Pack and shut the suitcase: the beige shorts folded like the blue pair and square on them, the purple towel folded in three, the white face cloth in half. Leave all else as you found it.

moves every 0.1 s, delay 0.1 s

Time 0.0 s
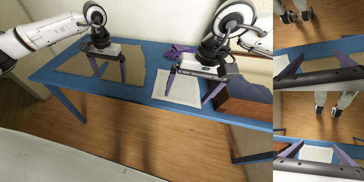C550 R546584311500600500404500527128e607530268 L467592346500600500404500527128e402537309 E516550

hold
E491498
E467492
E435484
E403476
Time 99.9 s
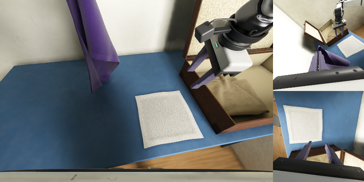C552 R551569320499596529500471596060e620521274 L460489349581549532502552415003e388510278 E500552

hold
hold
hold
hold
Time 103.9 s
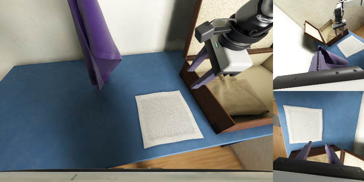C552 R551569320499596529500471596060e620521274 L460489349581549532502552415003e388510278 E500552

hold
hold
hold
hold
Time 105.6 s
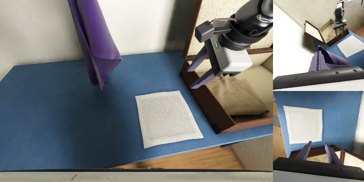C552 R550569320497595529501471596060e620522273 L460489350580549535505552415003e387509277 E500552

R486501506501503512497 L504497504500490500500
R484500506501503513500 L504497504500489500500
R484500506502502513500 L504497504500490500500
R485501506502502512500 L503497504500490500500
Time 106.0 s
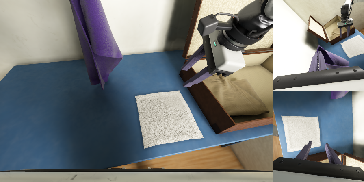C552 R543569323481593531511470595057e623525271 L462488351574550546517552416003e386508275 E500552

R485501507502503512500 L504497504500490500500
R484501506501503513500 L504497504500490499500
R484500506501502513500 L504498504500489499500
R484500506502502512500 L504498504501489500500
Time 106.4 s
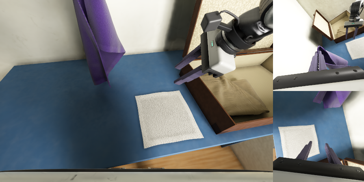C552 R536570326465587534520471594057e625529268 L464486353566549557530552420003e385506274 E500552

R485501506502503512497 L504497504501490500500
R484501506501503513500 L504497503500490500500
R484500507501503513500 L504497504500490500500
R485501506502503512500 L504497504500490500500
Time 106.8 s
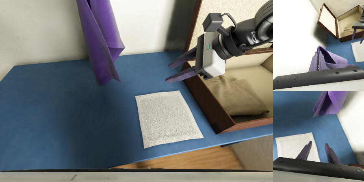C552 R529570328451579538529474592056e626533266 L466485355556549567542552426003e387503273 E500552

R485501506502503512500 L503497504500489500500
R485501506502502513500 L504497503500489500500
R484500506501502513500 L504497504500490500500
R484500506501503512500e501506498 L504497504500490500500
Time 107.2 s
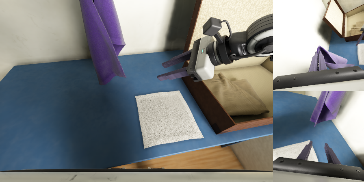C552 R522571331439567542538478590054e627537264 L467484357545549575553552434003e390498273 E500552

R484501506502503512497e501505498 L504498504500490500500
R485501505502503513500 L503497503500490500500
R485500506501503513500 L503497504500489500500e512487499
R485500507501502512500 L504496504501489500500e512485499
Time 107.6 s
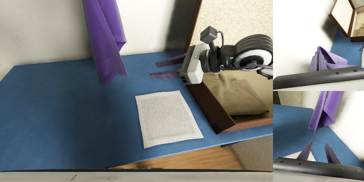C552 R515570334429553546545485588054e627540264 L469483358533549581563552442003e395493274 E500552

R485501507502502512500 L504497504501490500500
R486501506502503512500 L504498504500491500500
R487501505501503511500 L503498503500491500500
R490500503501502508500 L502498502500493500500
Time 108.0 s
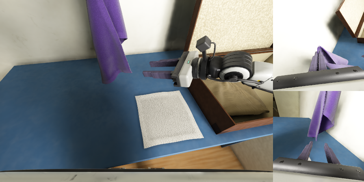C552 R509571337422539550551492586051e626546265 L471482360520549585571552453003e401488274 E500552

R494500502501501505500 L501498502500496500500
R497500501 L500499501500498500500
L500500500
R500500500500500500500
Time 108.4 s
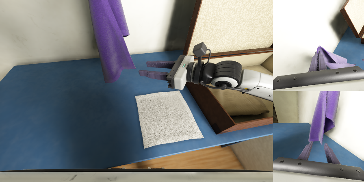C552 R506571337421533551552495585051e625549266 L471481361515549586573552457003e403487275 E500552

hold
R500500500
hold
hold
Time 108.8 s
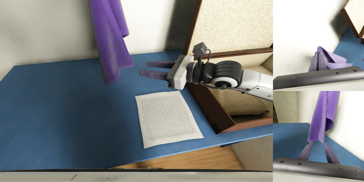C552 R506571337421533551552495585051e625549266 L471481361515549586573552457003e403487275 E500552

hold
hold
hold
hold
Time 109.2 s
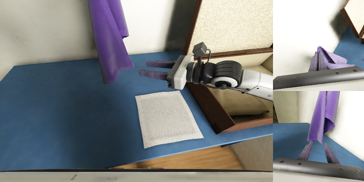C552 R506571337421533551552495585051e625549266 L471481361516549586573552457003e403487275 E500552

hold
hold
hold
hold
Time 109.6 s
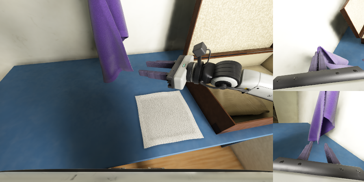C552 R506571337421533551552495585051e625549266 L471481361516549586573552457003e403487275 E500552

hold
hold
hold
hold
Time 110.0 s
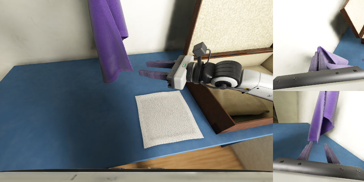C552 R506571337421533551552495585051e625549266 L471481361516549586573552457003e403487275 E500552

hold
hold
hold
hold
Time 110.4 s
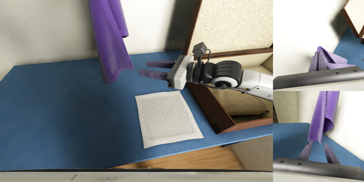C552 R506571337421533551552495585051e625549266 L471481361516549586573552457003e403487275 E500552

hold
hold
hold
hold
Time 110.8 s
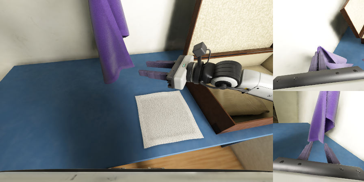C552 R506571337421533551552495585051e625549266 L471481361516549586573552457003e403487275 E500552

hold
hold
hold
hold
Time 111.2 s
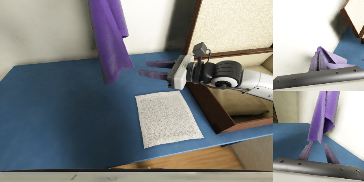C552 R506571337421533551552495585051e625549266 L471481361516549586573552457003e403487275 E500552

hold
hold
hold
hold
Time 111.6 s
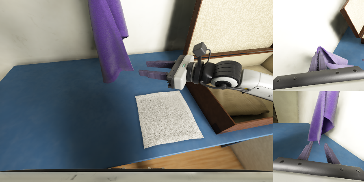C552 R506571337421533551552495585051e625549266 L471481361516549586573552457003e403487275 E500552

hold
hold
hold
hold
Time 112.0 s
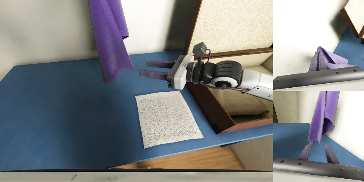C552 R506571337421533551552495585051e625549266 L471481361516549586573552457003e403487275 E500552

hold
hold
hold
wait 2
R497501506500499500500
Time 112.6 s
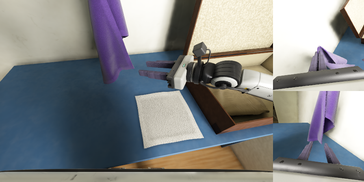C552 R506571337421533551552495585051e625549266 L471481361516549586573552457003e403487275 E500552

R494503511500497500500
R491505515500494500500
R488505518500493500500
R486506519500493500500
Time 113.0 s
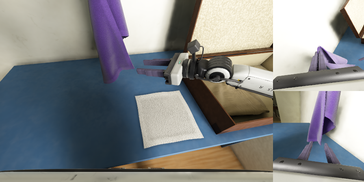C552 R502573344417533545546495589051e621546272 L471481361515549586573552457003e403487275 E500552

R484507517500493500500
R482507515500495500500
R481508513
R481508511
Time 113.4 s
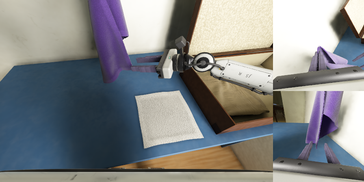C552 R494576351414533538539495592051e613551280 L471481361515549586573552457003e403487275 E500552

R482507508500500500500e486500513
R486505505e489498510
R491503503
R496501501
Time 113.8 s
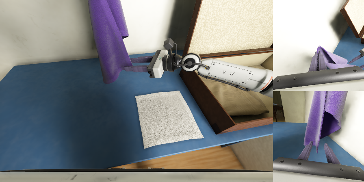C552 R488579353414533538538495592051e608551285 L471482361516549586573552457003e403487275 E500552

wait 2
R500500500500500500460
R500500500500500500460
R500500500500500500460
hold
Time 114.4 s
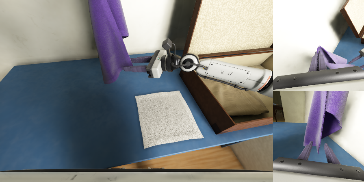C552 R488579353414533538539495592041e607551285 L471482361516549586573552457003e403487275 E500552

R500500500500500500469
hold
hold
hold
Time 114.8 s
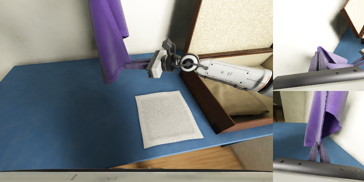C552 R488579353414533538539495592004e607551285 L471482361516549586573552457003e403487275 E500552

hold
hold
hold
hold
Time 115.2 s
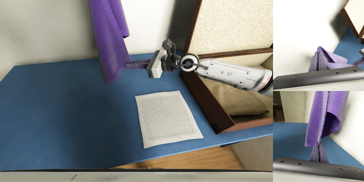C552 R488579353414533538539495592003e607551285 L471482361516549586573552457003e403487275 E500552

hold
hold
hold
hold
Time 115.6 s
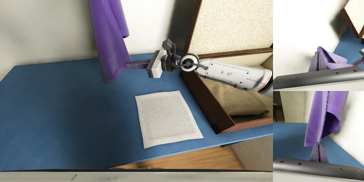C552 R488579353414533538539495592003e607551285 L471482361516549586573552457003e403487275 E500552

hold
hold
hold
hold
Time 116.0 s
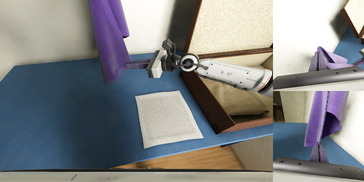C552 R488579353414533538539495592003e607551285 L471482361516549586573552457003e403487275 E500552

hold
hold
hold
hold
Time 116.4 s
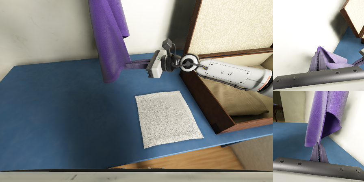C552 R488579353414533538539495592003e607551285 L471482361516549586573552457003e403487275 E500552

hold
hold
hold
hold
hold
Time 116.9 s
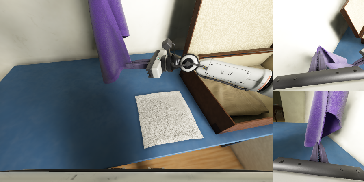C552 R488579353414533538539495592003e607551285 L471482361516549586573552457003e403487275 E500552

hold
hold
hold
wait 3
R503496500501500498500 L496497500500498497500
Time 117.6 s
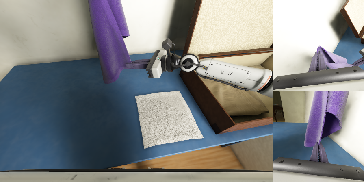C552 R488579353414533538539495592003e607551285 L471482361516549586573552457003e403487275 E500552

R507490501502501496500 L493495500499495494500
R510485502502501494500 L489492501499493492500
R512483502502501493500 L488491501499492490500
R513482502503501493500 L486492501498492489500
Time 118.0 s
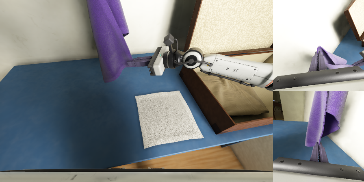C552 R491574354417538540539490591003e610543285 L468479361514549586581544462003e402486274 E500552

R513482502503501493500 L486493501498491489500
R513482502503501493500 L487494501499491489500
R512482501503501493500 L488495500499492490500
R512482501503501492500 L487496500498492490500
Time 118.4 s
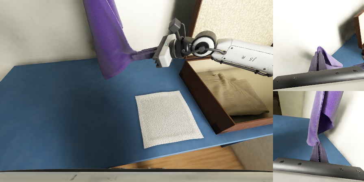C552 R497566355422545543539482590003e612536283 L462476361511549586592529472003e401486273 E500552

R512483502503501492500 L487497500498491489500
R511483502502501493500 L488498500499491489500
R511484501502501493500e502482497 L488498500499492489500
R511484501503501492500 L488499500498492489500
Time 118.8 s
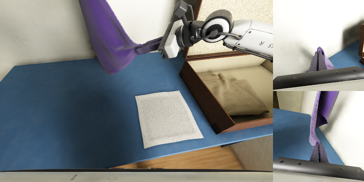C552 R502558356428552546538474589003e613529282 L456475361508550586598512484003e399487272 E500552

R511484501503501492500 L489499500498491489500
R511485501503502493500 L490499500499491489500
R511485501503502493500 L489500499499492490500
R510486501503501492500 L488502499498492490500
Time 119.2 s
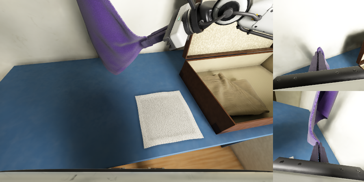C552 R507552356435557550537466586003e613522281 L451475361505551586600495497003e398487271 E500552

R510486501503501492500 L489504499498491489500
R509487501502501493500 L490506500498491489500
R509487501502501493500 L490507499498492489500
R509488501503501493500 L490508499498492489500
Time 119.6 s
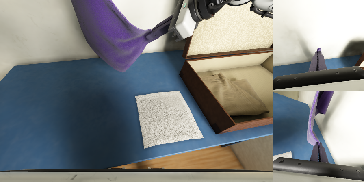C552 R511545356443562553534458585003e612517281 L446477361502553585597479510003e396489271 E500552

R510488501503501492500 L491508499498491489500
R510488501503502492500 L493509499498491489500
R510488500503502493500 L494509499498492489500
R510489500503501493500 L493510499499492489500e494503497
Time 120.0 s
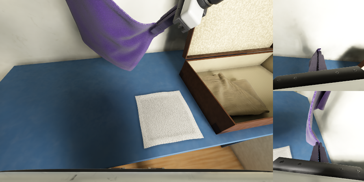C552 R516540357452566557530451582003e611513280 L443481361501555584590463523003e393491271 E500552

R511489500503501493500 L494510498499492490500e494502496
R511490499503501492500 L495511496498492490500
R511490498503501492500 L496513496498491489500
R511490498502501493500 L498513497498491489500
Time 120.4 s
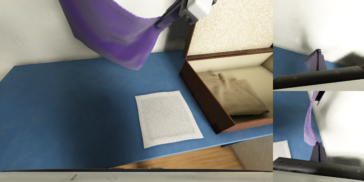C552 R521535356460568561525444579003e610509279 L440486359499556583579450535003e391493269 E500552

R512490498502501493500 L499513497498492489500
R513490498503502493500 L500514496498492489500
R513490498503502492500 L501514496498491489500
R514490497503501492500 L502514495498491489500
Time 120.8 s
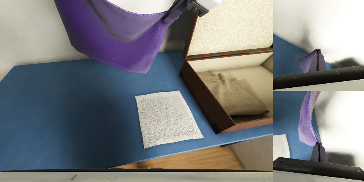C552 R526531355469570565521439576003e610505278 L440492358498559581564438546003e389495270 E500552

R515491497503501493500 L503515494498492489500
R516491496503501493500 L504516494498492489500
R515491496502501492500 L505517493498492489500
R514491496502502492500e500490493 L505517493498492490500
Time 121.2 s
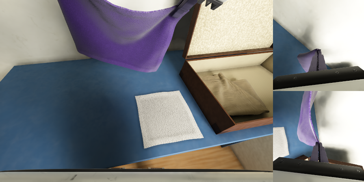C552 R533527354478570568515433573003e611503275 L441499355498561579546430555003e387497270 E500552

R514492495503502492500 L505517494498492490500
R514492495503501493500 L506519494498491489500
R515492496503501493500 L507519493498491489500
R515493495502501492500 L508520492498492489500
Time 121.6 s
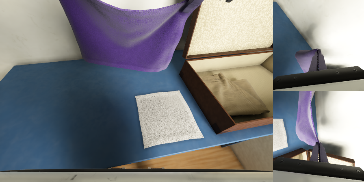C552 R539523352487569571508429570003e612499272 L444506352498563577527426561003e386500270 E500552

R514493494502501492500 L509521492498492489500
R513494495503501493500 L509520493498492490500e498502500
R512495496503501494500 L509519494498493491500
R509496496502501496500 L507514495498495493500
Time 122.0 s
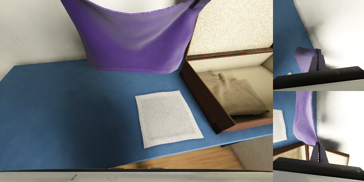C552 R545520350496567574501426567003e613498270 L448516349499565576507424565003e385502271 E500552

R505498497501501497500 L504509497499497495500
R502499499 L502504498
L500501499500499499500
hold
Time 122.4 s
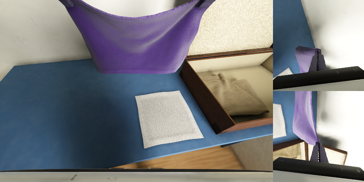C552 R547519349499566575499425566003e613498269 L450519348500566575500425566003e385503271 E500552

hold
hold
hold
hold
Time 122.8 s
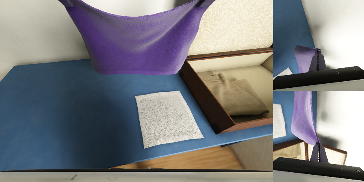C552 R547519349499566575499425566003e613498269 L449519348500566575499425566003e385503271 E500552

hold
hold
hold
hold
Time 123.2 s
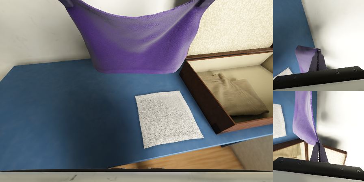C552 R547519349499566575499425566003e613498269 L449519348500566575499425566003e385503271 E500552

hold
hold
hold
hold
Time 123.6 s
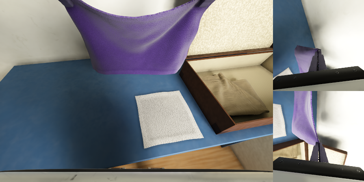C552 R547519349499566575499425566003e613498269 L449519348500566575499425566003e385503271 E500552

hold
hold
hold
hold
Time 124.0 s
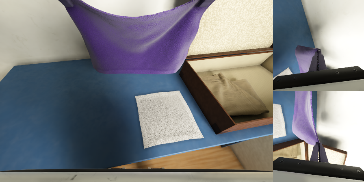C552 R547519349499566575499425566003e613498269 L449519348500566575499425566003e385503271 E500552

hold
hold
hold
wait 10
B500500504
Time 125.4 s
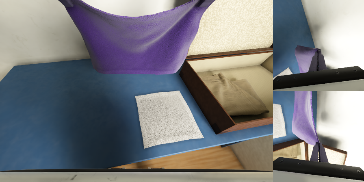C552 R547519349499566575499425566003e613498269 L449519348500566575499425566003e385503271 E500552

B500500510
L500500500 B499500516
R500500500 B499500522
B499500528
